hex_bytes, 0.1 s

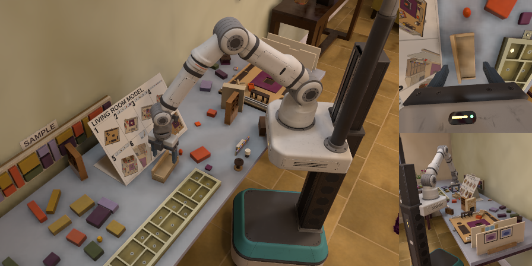R -127 1035 977, 1 100 0, 91 -1 -42, 79. Base. Camera 1102, 1 68 73, 100 -1 0

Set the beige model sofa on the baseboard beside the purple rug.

800800842800800800477800800800
